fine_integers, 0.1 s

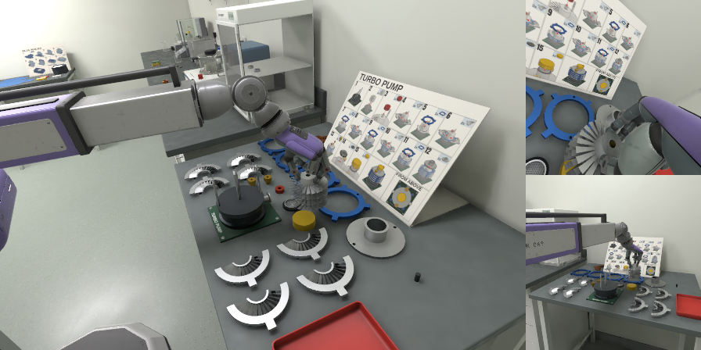R 759 -328 144, -1 0 -100, 71 -71 -1, 25, tips 14 28 122, 23 69 123, 4 68 122, -8 29 64, -17 31 56. Base. Camera 401 -760 516, 41 73 -54, 83 -54 -11
75894,-32796,14421,-28952,-12001,113,2504,1391,2841,12154,2314,6899,12287,426,6791,12228,-799,2890,6402,-1687,3121,5620,0,0,0

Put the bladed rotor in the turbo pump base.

75557,-32460,17590,-28960,-12005,114,1025,2022,6748,9968,2037,4365,11462,485,4791,11309,-828,2927,6232,-1628,3119,5737,0,-1,0
